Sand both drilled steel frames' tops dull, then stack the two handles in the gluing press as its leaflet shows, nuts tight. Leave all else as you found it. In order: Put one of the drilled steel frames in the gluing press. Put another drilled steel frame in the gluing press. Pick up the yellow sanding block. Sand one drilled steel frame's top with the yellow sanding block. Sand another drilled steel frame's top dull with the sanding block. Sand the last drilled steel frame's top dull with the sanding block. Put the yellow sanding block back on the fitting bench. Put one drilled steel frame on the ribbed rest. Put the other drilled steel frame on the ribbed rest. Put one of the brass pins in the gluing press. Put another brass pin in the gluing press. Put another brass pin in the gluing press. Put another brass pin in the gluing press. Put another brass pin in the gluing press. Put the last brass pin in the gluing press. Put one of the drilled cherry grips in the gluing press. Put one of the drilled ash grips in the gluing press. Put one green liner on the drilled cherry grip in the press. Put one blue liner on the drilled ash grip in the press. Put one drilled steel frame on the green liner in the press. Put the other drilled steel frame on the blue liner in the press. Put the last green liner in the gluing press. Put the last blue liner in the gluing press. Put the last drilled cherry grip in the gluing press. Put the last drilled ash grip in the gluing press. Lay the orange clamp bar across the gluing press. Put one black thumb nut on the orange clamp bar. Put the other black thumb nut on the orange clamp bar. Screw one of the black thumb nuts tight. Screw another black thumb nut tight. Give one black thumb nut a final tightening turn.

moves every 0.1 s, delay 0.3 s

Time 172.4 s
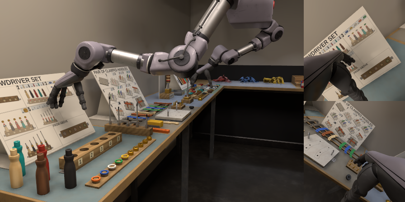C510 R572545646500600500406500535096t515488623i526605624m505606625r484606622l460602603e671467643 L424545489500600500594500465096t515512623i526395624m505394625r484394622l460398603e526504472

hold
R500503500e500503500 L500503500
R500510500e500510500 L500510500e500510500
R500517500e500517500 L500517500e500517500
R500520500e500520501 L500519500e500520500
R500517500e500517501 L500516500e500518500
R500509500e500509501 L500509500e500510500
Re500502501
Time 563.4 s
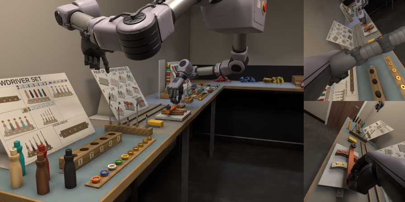C510 R534565626501600500429500430022t515527624i522565625m505564625r488543556l472541551e614510609 L452516485500599483500483401076t622499532i530357597m505460564r489462559l473464555e494487410

R500500500500546501500
R500500501500530501500
hold
R500500500
hold
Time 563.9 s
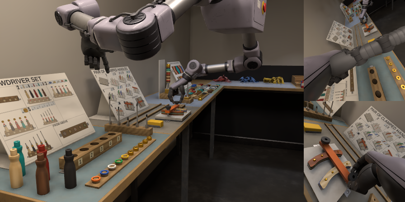C510 R533565626500600500400500505022t515527624i522565625m505564625r488543556l472541551e632505606 L452516485500599483500483401076t622499532i530357597m505460564r489462559l473464555e494487410

Rt501514497i500494499m500491497
Rt500505499i500498500m500497499
Rt500499500i500501500m500501500
R500500500
hold
Rt500499500i500501500m500501500
Rt500498500i500503500m500502500
Rt500495500i501505500m500507500r500499502l500499502
Rt500497500m500506500r500499505l500499504
Rt500499500m500504500r500499506l500499504
R500499500i500501500r500499506l500499504
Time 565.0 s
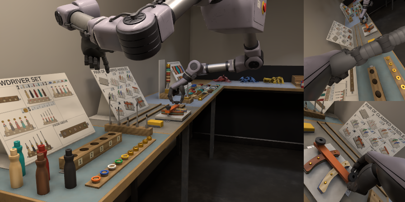C510 R533565626500600500400500510029t516523624i522568625m505567625r488543556l472541551e634504606 L452516485500599483500483401076t622499532i530357597m505460564r489462559l473464555e493487410

R500494500r500499505l500499504
R500488500r500499504l500499503
R500486500l500499503
R500487500
R500492499
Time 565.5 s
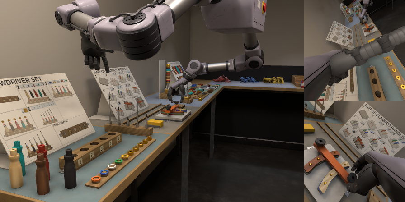C510 R533564626500600500400500510035t516521624i523571625m505572625r489541564l473539558e634504606 L452516485500598483500483402076t622499532i530357597m505460564r489462559l473464555e493487410

hold
hold
R500500500
Rt499502500i500499500m500498500
R499496499500497500500t499505500i500495500m500495500
R498492497500492500500m500495500
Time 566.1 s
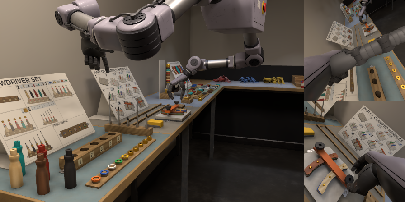C510 R533559626500600500400500510035t516521624i523571625m505572625r489540566l473538560e635501609 L452516485500598483500483402076t622499532i530357597m505460564r489462559l473464555e494487410

R497492496500486500500t500505500i500495500m500495500
R497496494500482500500t500504500i500495500m500495500
R496499493500480500500t500504500i500495500m500495500
R495500494500480500500t500504500i500495500m500495500
R496501494500480500500t500504500i500495500m500495500
R496501494500480500500t500505500i500495500m500495500
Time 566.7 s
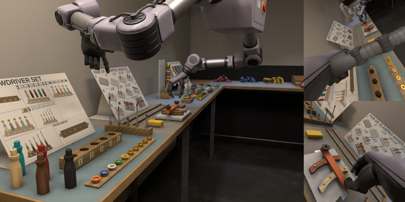C510 R533557624500600500400500492022t515528624i522565625m505565625r489540566l473538560e633501610 L452516485500599483500483402076t622499532i530357597m505460564r489462559l473464555e493487410

R497501495500481500500t500505500i500496500m500496500
R496501495500481500500t500505500
R497506495500485500500t501506498i500496499m500496498l500500499
R497511495500490500500t500501500i500499500m500499500l500499500
R499509497
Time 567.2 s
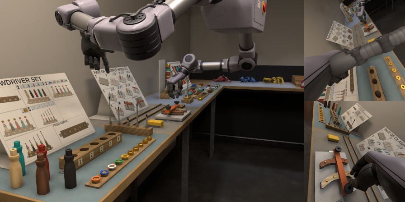C510 R530557621500600500409500458008t515534624i521558625m505558626r489540566l473538560e625506608 L452516485500598483500483402076t622499532i530357597m505460564r489462559l473464555e493487410

R499504499500499499500
Ri500501500m500501500
Rl500501500
hold
R500505500t500501500
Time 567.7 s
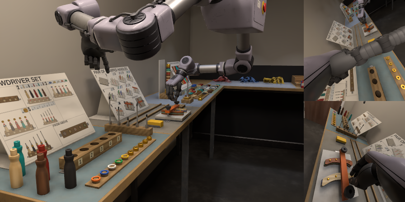C510 R529560619500600500417500444004t515537624i521556625m505556625r489540566l473537560e620510606 L452516485500598483500483402076t622499532i530357597m505460564r489462559l473464555e493487410

R500510500
R501511501
R502509504
R497505511
R490502518
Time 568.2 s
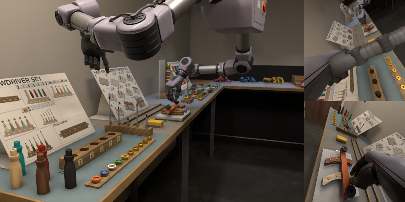C510 R529562619500600500417500444004t515537624i521557625m505556625r489540566l473538560e620511605 L452516485500598483500483402076t622499532i530357597m505460564r489462559l473464555e493487410

R494501524t498495501
R504501526t496492502
R513501524t497491502
R516501521t499490502
R519500514t500498500
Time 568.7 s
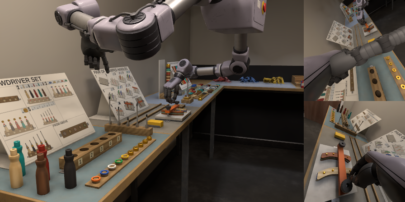C510 R527565625500600500417500444000t516543623i521557625m505557625r489540566l473538560e615511607 L452516485500598483500483402076t622499532i530357597m505460564r489462559l473464555e494487410

R523500506t501502500
R523501495
R520501484t501502500i500499500
R515501478
R511501476i500503501
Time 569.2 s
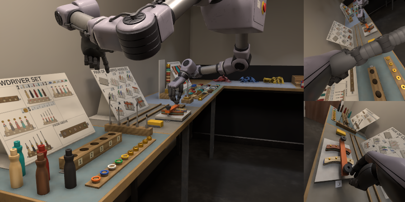C510 R535565635500600500417500444007t514535625i521557625m505557625r489540566l473538560e620506612 L452516486500599483500483401076t622499532i530357597m505460564r489462559l473464555e494487410

R504503474m500504502
R494503475m500507504
R483503481m500508504
R476501491m500509505
R474499498m500503501
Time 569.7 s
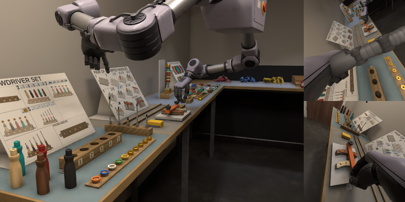C510 R542564626500600501417500444001t515537625i521557625m505551622r489540566l473538560e631503610 L452516486500599483500483401076t622499532i530357597m505460564r489462559l473464555e494487410

R475499501m500500499
R478500507m500498499
R480499517m500498499
R491499526t494499500
R504500527t494494501
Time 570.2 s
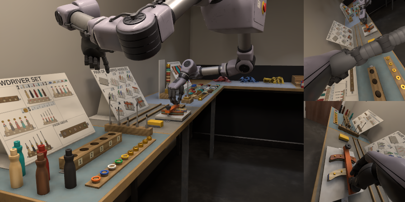C510 R532565620501600500417500444006t518536625i521557625m505559626r489540566l473538560e621510605 L452516485500598483500483402076t622499532i530357597m505460564r489462559l473464555e493487410

R513502524t496494501
R516501520t498494501
R519500513t501498501
R523500506t502500500
R523501495t502501500
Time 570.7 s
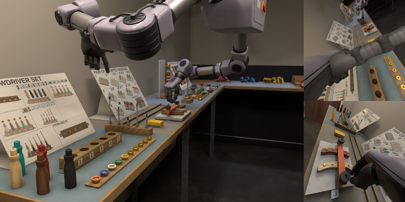C510 R529565631500600500417500444004t513538624i521557625m505557625r489540566l473538560e615509609 L452516485500599483500483401076t622499532i530357597m505460564r489462559l473464555e493487410

R521502484i500499500
R516502478t501501500i500501500
R511501476
R504503474i500501500
R494503474m500507503
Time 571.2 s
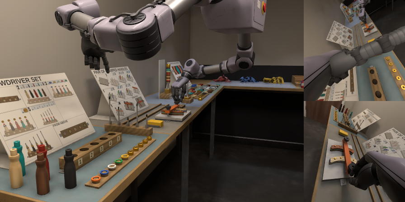C510 R539565632500600501417500444003t515537624i521554625m505556625r489540566l473538560e625504611 L452516486500599483500483401076t622499532i530357597m505460564r489462559l473464555e493487410

R484503482m500509504
R477502490m500510505
R473500497m500507503
R474499501m500502501
R478500507m500498499
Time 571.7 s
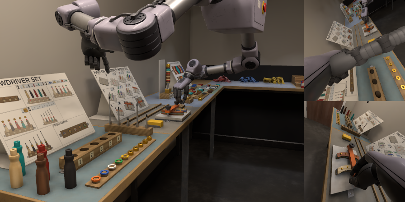C510 R540565621500600500417500444003t515537624i521556625m505555624r489540566l473538560e629506607 L452516485500598483500483402076t622499532i530357597m505460564r489462559l473464555e494487410

R481499517t496502499m500496498
R491499526
R504500527t494494501
R513501523t496493502
R516501520t498494502
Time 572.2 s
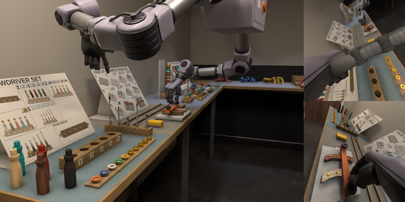C510 R528565622500600500417500444000t519543623i521557625m505558626r489540566l473538560e616511605 L452516485500598483500483402076t622499532i530357597m505460564r489462559l473464555e494487410

R519501514t501498501
R523501506t502501500
R522501495
R521501484
R516501477t501501500
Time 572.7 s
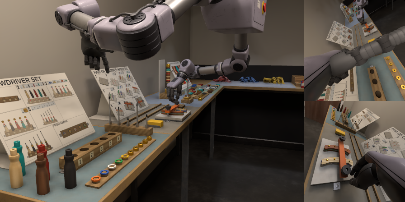C510 R533565634500600500417500444006t513536625i521557625m505557625r489540566l473538560e618507611 L452516485500599483500483401076t622499532i530357597m505460564r489462559l473464555e494487410

R512502475
R504504474
R494503474m500507504
R483503481m500509505
R477502490m500511506
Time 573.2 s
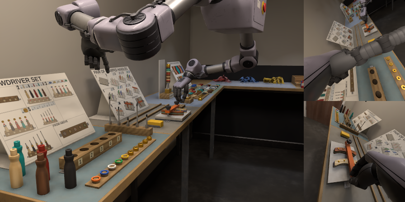C510 R542565628500600501417500444001t515537625i521556625m505551622r489540566l473538560e629503610 L452516486500599483500483401076t622499532i530357597m505460564r489462559l473464555e493487410

R474500497m500507503
R475499501m500503501
R478500507m500498498
R481499517m500496498
R491499526t494498499
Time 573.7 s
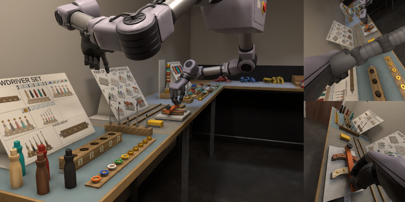C510 R534566621500600500417500444006t515537625i521556625m505560627r489540566l473538560e624509605 L452516485500598483500483402076t622499532i530357597m505460564r489462559l473464555e493487410

R504500527t493494501
R513501524t496492502
R516501520t498493502
R518500514t501498501
R523501506t502501500
